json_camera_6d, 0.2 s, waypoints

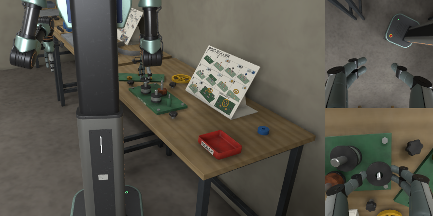R -101 -175 2025, -3 90 44, -49 -40 78, 52, tips 0 -35 145, 12 33 146, -12 34 146. L -606 -224 1853, -3 89 45, 44 41 -79, 55, tips 0 37 145, 12 -35 147, -12 -36 147. Base. Camera 1687, 3 -89 -45
{"right": {"position": [-0.101, -0.175, 2.025], "rotation": [-0.873, 0.194, -0.447, -0.487, -0.401, 0.776], "gripper": 0.052, "thumb": [0.000, -0.035, 0.145], "index": [0.012, 0.033, 0.146], "middle": [-0.012, 0.034, 0.146]}, "left": {"position": [-0.606, -0.224, 1.853], "rotation": [0.895, -0.178, 0.408, 0.444, 0.414, -0.795], "gripper": 0.055, "thumb": [0.000, 0.037, 0.145], "index": [0.012, -0.035, 0.147], "middle": [-0.012, -0.036, 0.147]}, "base": [0.000, 0.000, 0.000]}

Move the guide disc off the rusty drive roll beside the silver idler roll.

{"right": {"position": [-0.101, -0.175, 2.025], "rotation": [-0.873, 0.194, -0.447, -0.487, -0.401, 0.776], "gripper": 0.058, "thumb": [0.000, -0.039, 0.145], "index": [0.012, 0.037, 0.146], "middle": [-0.012, 0.038, 0.146]}, "left": {"position": [-0.606, -0.224, 1.853], "rotation": [0.895, -0.177, 0.408, 0.444, 0.415, -0.794], "gripper": 0.056, "thumb": [0.000, 0.038, 0.145], "index": [0.012, -0.036, 0.147], "middle": [-0.012, -0.036, 0.147]}, "base": [0.000, 0.000, 0.000]}
